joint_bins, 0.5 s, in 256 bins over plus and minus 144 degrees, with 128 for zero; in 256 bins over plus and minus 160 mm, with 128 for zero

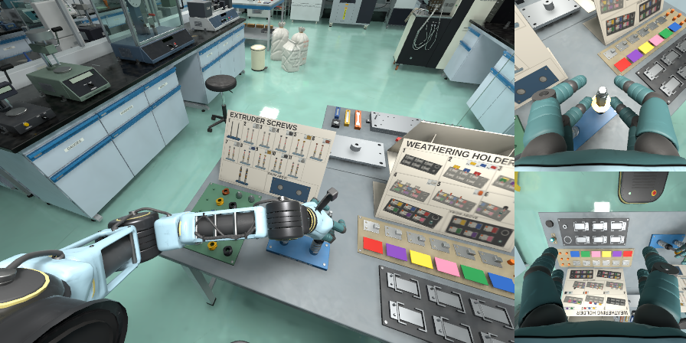R joints 17 112 2 108 -63 101 107, 359 -426 433, 0 0 -100, 0 100 0, 112, tips 19 -66 131, 19 66 131, -19 66 131, -19 -66 131. L joints 39 25 -67 115 18 -65 129, 473 -58 191, 58 -47 -66, -63 -78 0, 36, tips 19 26 131, 19 -26 131, -19 -19 133, -19 22 133. Torso joints 774. Base. Head 19 46. Camera 128 25 687, 66 23 -72, 32 -95 0

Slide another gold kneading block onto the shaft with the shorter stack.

128 128 128 128 128 128 128 255 128 128 128 128 128 128 128 128 128 128 128 128 125 128 126 124 123 134 129 84 128 128 128 128 128 128 128 128 128 128 128 128 127 128 128 128 128 128
